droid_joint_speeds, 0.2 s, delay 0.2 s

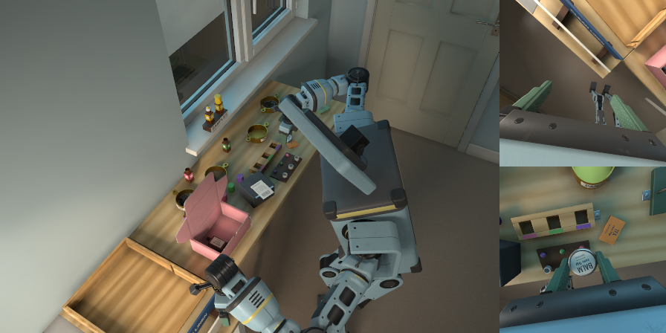R joints 100 107 -86 135 83 -83 54, 276 -476 983, 8 -8 -99, -42 -91 4, 48. L joints 104 63 -62 101 -88 113 -142, 459 384 1115, 0 0 -100, 0 -100 0, 110. Torso joints 466. Base. Camera 291 927 2362, 8 -66 -75, -100 -6 -6

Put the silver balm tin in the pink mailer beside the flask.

[-0.03, -0.82, 0.15, -0.03, 0.00, -0.26, 0.75, 0.65, 0.00, 0.00, 0.00, 0.01, 0.00, 0.00, 0.00, 0.00, 0.000, 0.000, 0.000, 0.00]
